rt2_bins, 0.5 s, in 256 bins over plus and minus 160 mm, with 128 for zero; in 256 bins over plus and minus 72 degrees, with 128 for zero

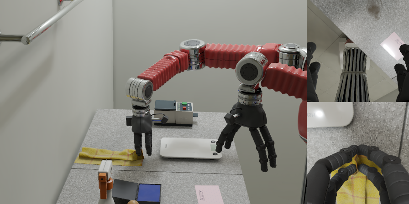R 471 -510 911, -15 -4 -99, 71 69 -14, 0, tips 18 -5 148, 18 7 149, -18 8 149, -18 -9 149. L 549 -26 1089, 0 0 -100, 0 -100 0, 126, tips 18 74 147, 18 -74 147, -18 -74 147, -18 74 147. Camera 1556 706 1656, -64 -69 -33, -74 67 2

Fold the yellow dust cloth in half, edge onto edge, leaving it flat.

0 131 132 129 123 133 128 255 128 152 110 128 94 97 128 96 98 128 160 99 128 128 128 128 128 128 0 128 128 128 128 128 128 128 128 128 128 128 128
